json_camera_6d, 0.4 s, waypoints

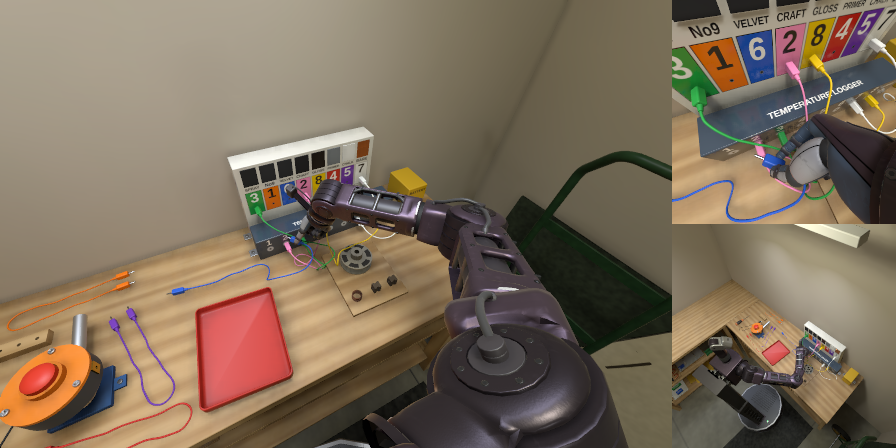R -95 37 720, -58 70 41, 30 -29 91, 3, tips 11 28 105, 13 48 106, 5 38 52, -8 36 47, -18 35 43. Base. Head -37 46. Camera 638, 1 -70 -71
{"arm": {"position": [-0.095, 0.037, 0.720], "rotation": [-0.755, -0.655, 0.040, 0.297, -0.287, 0.910], "gripper": 0.003, "thumb": [0.011, 0.028, 0.105], "index": [0.013, 0.048, 0.106], "middle": [0.005, 0.038, 0.052], "ring": [-0.008, 0.036, 0.047], "little": [-0.018, 0.035, 0.043]}, "base": [0.000, 0.000, 0.000], "head": [-0.644, 0.803]}

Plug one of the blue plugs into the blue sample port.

{"arm": {"position": [-0.086, 0.078, 0.698], "rotation": [-0.912, -0.360, -0.195, 0.027, -0.530, 0.848], "gripper": 0.000, "thumb": [0.014, 0.040, 0.101], "index": [0.015, 0.035, 0.102], "middle": [0.005, 0.038, 0.052], "ring": [-0.009, 0.035, 0.047], "little": [-0.018, 0.035, 0.043]}, "base": [0.000, 0.000, 0.000], "head": [-0.644, 0.803]}
